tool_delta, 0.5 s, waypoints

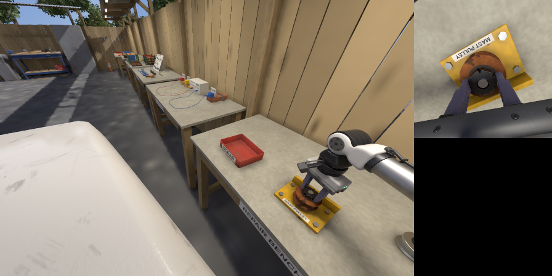R 374 448 286, 1 100 -1, -27 1 96, 44. Base. Camera 537, 0 59 81, 100 0 0

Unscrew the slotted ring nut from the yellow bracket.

R500500500500501373490 B500500500
